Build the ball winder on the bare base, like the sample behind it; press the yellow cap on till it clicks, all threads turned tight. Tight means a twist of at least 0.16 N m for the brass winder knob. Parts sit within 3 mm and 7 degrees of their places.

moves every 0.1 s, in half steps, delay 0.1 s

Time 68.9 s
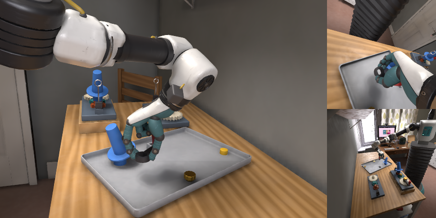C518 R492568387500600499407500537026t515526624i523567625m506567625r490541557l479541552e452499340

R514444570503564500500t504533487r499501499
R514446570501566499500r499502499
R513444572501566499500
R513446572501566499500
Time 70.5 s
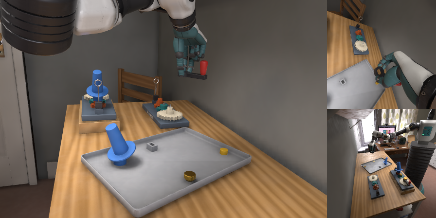C518 R516530431504600502550497587026t515526624i524567625m507567625r490543556l478542551e453500347

R474534498500564503500
R472536498500564503500
R472536498499560504500
R477534498499548504500
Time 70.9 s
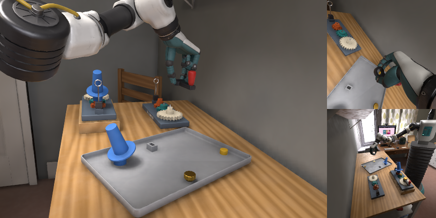C518 R511537431501600501582498557026t515526624i524567625m507567625r490543556l478542551e447512352

R483532498499536501500
R490526499500522500500
R494520500
hold
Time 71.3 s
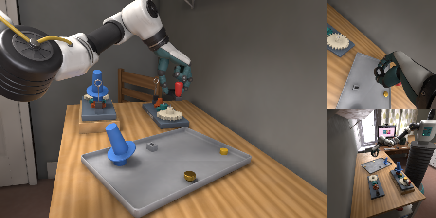C518 R509543431500600501593500537026t515526624i524567625m507567625r490543556l478542551e442519357

R497502497497500500500
hold
R497496500
hold
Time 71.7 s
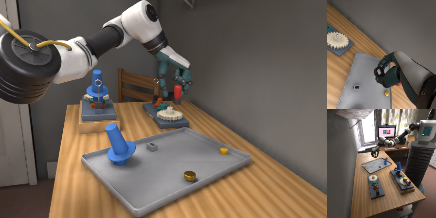C518 R509545430500600499593500537026t515526624i524567625m507567625r490543556l478542551e442519357

Rt505533487i497481494m499483493 B502500501
B509501505
B520502510
B530503515
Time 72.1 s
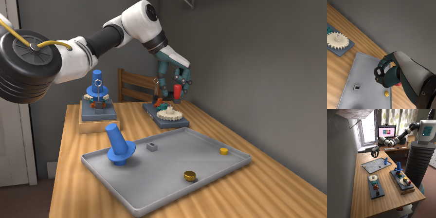C518 R509544433500600500593500538026t516526624i524567625m507567625r490543556l478542551e443519362

B538504519
B543505522
B546505523
B546505523
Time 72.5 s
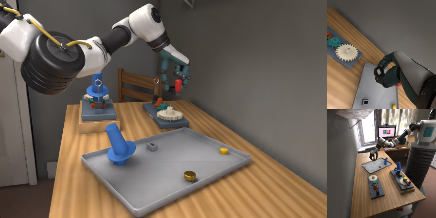C518 R510545460500600499590501543026t516526624i524567625m507567625r490543556l478542551e449519385

B543505522
B537504519
B529503515
B520502510
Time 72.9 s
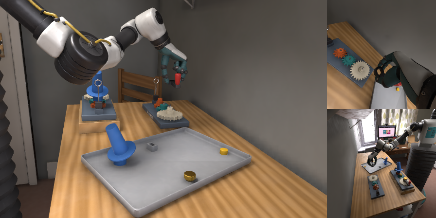C518 R510545487500600499588501548026t516526624i524567625m507567625r490543556l478542551e453519406

B509501505
hold
hold
R497498497 B500500500
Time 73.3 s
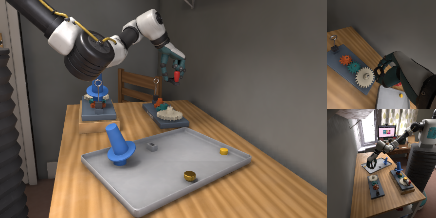C518 R510545492500600499587500549026t516526624i524567625m507567625r490543556l478542551e454519409

R499514504e499516507
R499534507e503532503
R497550503e504546498
R497552500e504548496
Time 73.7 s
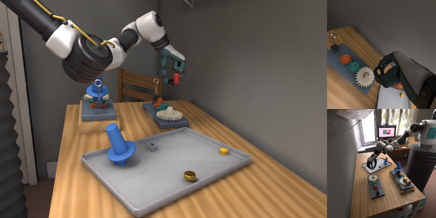C518 R510550492500600499587501549026t516526624i524567625m507567625r490543556l478542551e453524410

R497546497e506544497
R497540497e507540495
R499526499e513532495
Re514520497
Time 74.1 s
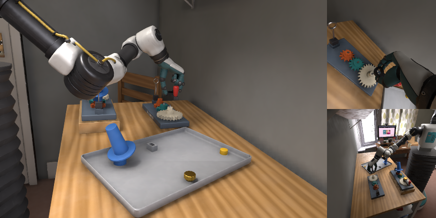C518 R510560492500600499587500549026t516526624i524567625m507567625r490543556l478542551e454533409

R497496500
hold
hold
hold
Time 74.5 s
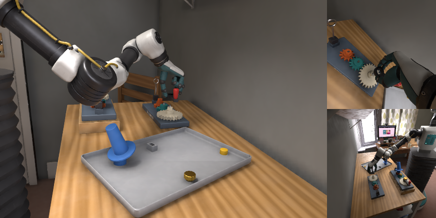C518 R510560492500600499587500549026t516526624i524567625m507567625r490543556l478542551e456534409

hold
R499508499
R500518500
R500528500
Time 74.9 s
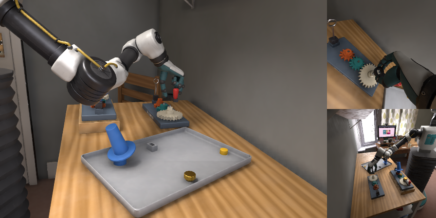C518 R510562492500600499587500549026t516526624i524567625m507567625r490543556l478542551e455535409

R500532500
R500528500
R500518500
R500506500
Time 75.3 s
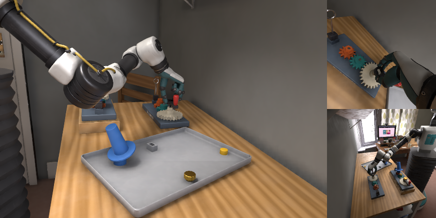C518 R510568492500600499587501549026t516526624i524567625m507567625r490543556l478542551e453537410

hold
hold
hold
hold
R500502503490498508500
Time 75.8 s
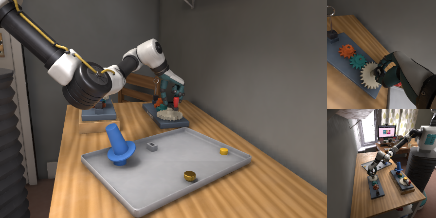C518 R510569492500600499587500549026t516526624i524567625m507567625r490543556l478542551e452537410

R502506507481496515500
R500506508484496512500
R499506504
R496502496
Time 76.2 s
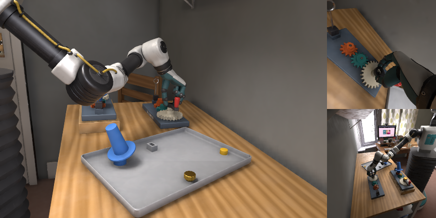C518 R511571493493599490586511551026t516526624i524566625m507567625r490543556l478542551e451538418

R495498493
R494498492
R494500495
R494498497503500497500t503533487i497480493m499484494
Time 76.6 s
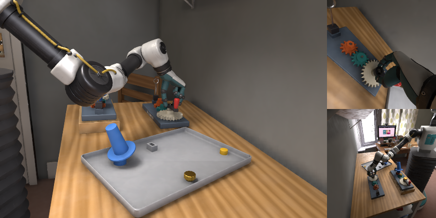C518 R510571492493599490586511551026t516526624i524567626m507567625r490543556l478542551e451538417

R496500496505500494500
R494500495512500490500
R494500495515500487500
Rt502530489i496482493m499486494
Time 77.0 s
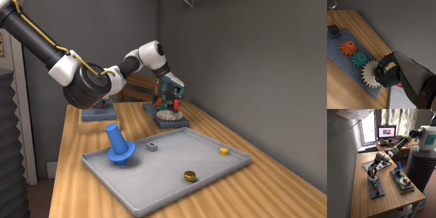C518 R510572492500600497586502551026t516526624i525567626m506567625r490543556l478542551e451538410

R496496499504500496500t503531488i496481493m499485494
R497496500t503533488i496480493
Rt503530489i497482494m500486494
Rt502523493i498485495m501490496
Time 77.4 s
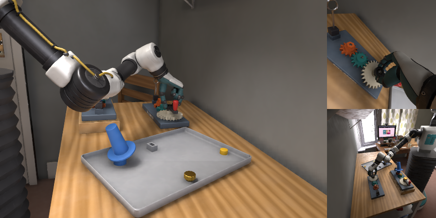C518 R510572492501600499586499551026t516526624i523567625m505566625r490543556l478542551e451539409

R499498499
R497504500499500499500
R497508500497500497500
R496506499
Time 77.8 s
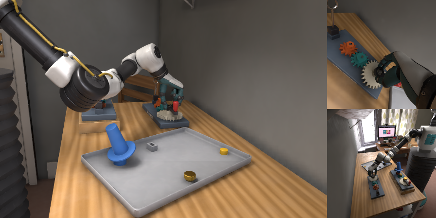C518 R510573492502600498586499551026t516525624i523566625m506566625r490543556l478542551e450540410

R496504499
hold
Rt502527491i498484495m500488495
Rt502531489i498482494m499486494
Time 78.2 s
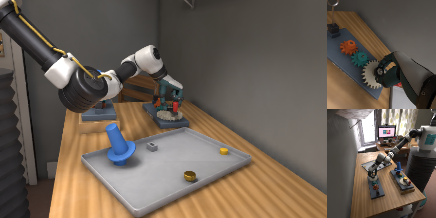C518 R510574492503600498586499551026t515526624i524566625m506566625r490543556l478542551e450540410

Rt503534487i497481493m499485493
Rt502526492i498485496m500488496
R499496499t501509498i499495499m501496499
Rt500499500i500501500m501501500
R499494499t500497500i500503500m500503500
R499492499t500495500i500505500m500505500
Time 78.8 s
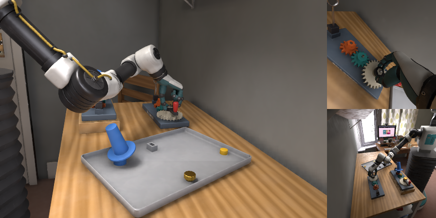C518 R510574492502600498586499551029t515524624i524568626m506568625r490543556l478542551e450540410

R497482500t500490500i500510500m500511500r500498504l501498502
R497468500t500492500i500508500r500499503l501498506
R498442496500504500500t500496500m500505500r500498507l500499504
R504424490500508500500i500501500r500499504l500499502
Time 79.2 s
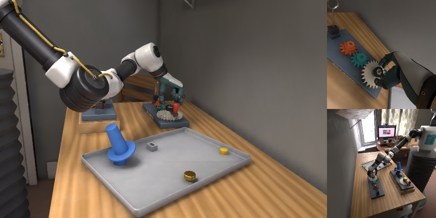C518 R510570492502600498586499551048t515515624i524578626m506579625r490542559l479540555e452538410

R512424475500516500500m500499500r500500503l500500502
R521444459500526500500r500500502
R534474439500538500500r500500502
R543498426500546500500r500500502l501500502
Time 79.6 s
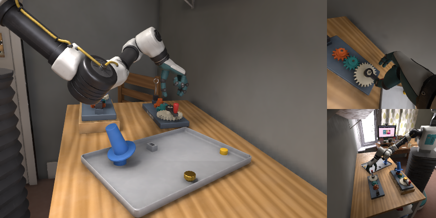C518 R513557486502600497592499538048t515515624i524578626m506578625r490541564l478540557e459530405

R550514416501552501500r500500502
R551520411503556500500
R553522410501556499500r500499501l500500501
R550522413500554500500
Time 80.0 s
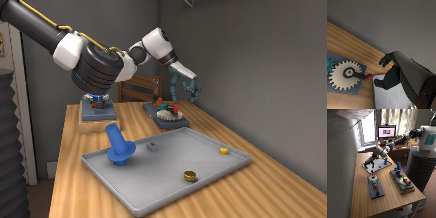C518 R524561469501600498600499503048t515515624i524578626m506578625r490541566l479539559e463521395

R550522413500556500500
R550522413500556500500
R551522411501556499500
R551522411501554499500
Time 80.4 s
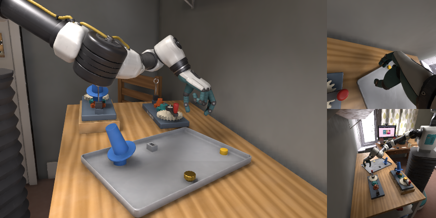C518 R534566452500600499593499465048t515515624i524578626m506578625r490540566l478539560e465517393

R550522413500552500500
R546520417500552500500
R539518427500546500500
R533516438501538499500
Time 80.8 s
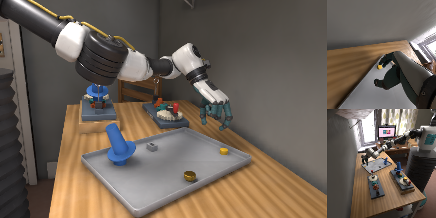C518 R545571435499600500574500433048t515515624i524578626m506578625r490540566l478539560e465519397

R522520455501528499500
R514526470499520499500
R505526486
R498520496
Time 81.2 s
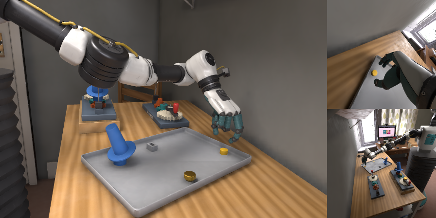C518 R550576427499600500561500421048t515515624i524578626m506578625r490540566l478539560e464522405

R496508499
R496500499501500499500
hold
hold
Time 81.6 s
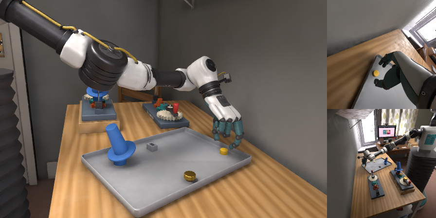C518 R550579427500600500561500421048t515515624i524578626m506578625r490540566l478539560e463523405

hold
R496510499t500505500i500494500m500495500
R496524499
R496530499t500505500m500496500
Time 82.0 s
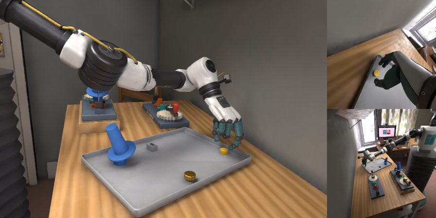C518 R550582426500600500561500421041t515519624i524574626m506574625r490540566l478539560e463524407

R497522500t500504499i499498499m500498499
R496512499t500512498i499494499m500494498r500500497l501500498
R496502499499500499500t500502500i500498500m500498500r500500499l501500500
Rt500497501i500502501m500501501r500500501
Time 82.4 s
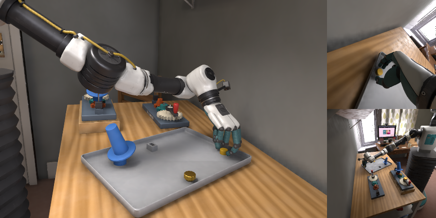C518 R550585427500600500561500421027t515527623i523569625m506569624r490540565l479539558e462526409

Rl500500501
Ri500502500
R496496499t500512500i500487500m500488500
R496500499
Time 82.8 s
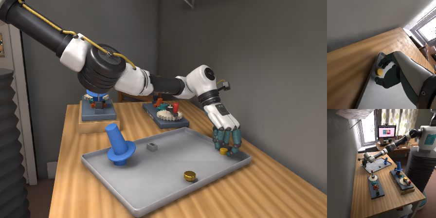C518 R550585427500600500561500421030t515524625i524569626m506569626r490540566l479539559e462526409

Rt500509500i500493500m500492500
Rt500504499i500498499m500499499r500500499
R496498499t501510497i499496498m500497498r500500497l500500497
Rt501514495i499494497m499495497l501500497
R496490499r500500497
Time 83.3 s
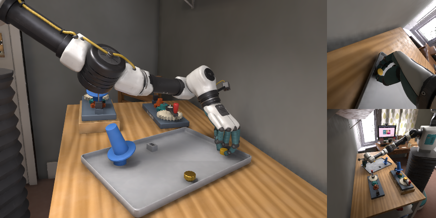C518 R550586426500600499561500421018t515531624i524563626m507563625r490540564l479539558e461526410

R496478499t501514496i499492498m500492497r500500497l501501498
R496454499500498500500l500500498
R494428503500496500500r500500497l500500498
R489414512500492500500r500500497l500500498
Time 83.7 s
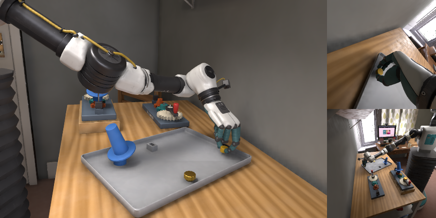C518 R550581427500600499561500421017t515531624i524562626m507563625r490540561l479540555e463523404

R484412521500484500500
R475420537500472500500t501515496r500501497l500501498
R467434554501460501500
R458454570501450501500
